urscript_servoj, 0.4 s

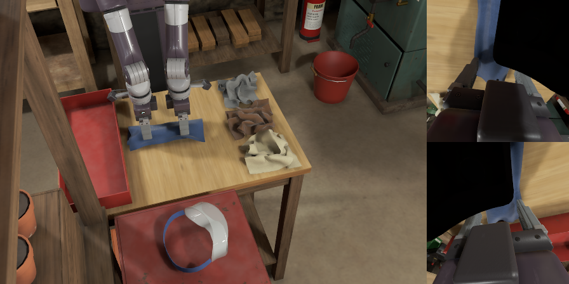R joints -14 63 24 63 0 31 -71, 516 -79 844, -1 0 -100, 100 -9 -1, 80. L joints -17 81 -10 78 0 31 -78, 528 41 844, 0 0 -100, -100 8 0, 82. Torso joints 813. Base. Camera 1568 -89 1874, -66 15 -74, 25 97 -3
servoj([-0.2376, 1.0929, 0.4139, 1.1064, 0.0026, 0.5341, -1.2467]) # right
rq_move(37) # right
servoj([-0.3053, 1.4125, -0.1824, 1.3645, 0.0068, 0.5439, -1.3557]) # left
rq_move(33) # left
set_torso([0.813])
set_base([0.000, 0.000, 0.0000])

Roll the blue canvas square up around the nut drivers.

servoj([-0.2364, 1.1157, 0.4094, 1.0886, 0.0026, 0.5338, -1.2479]) # right
servoj([-0.3052, 1.4270, -0.1802, 1.3512, 0.0069, 0.5404, -1.3556]) # left
set_base([0.000, 0.000, 0.0001])
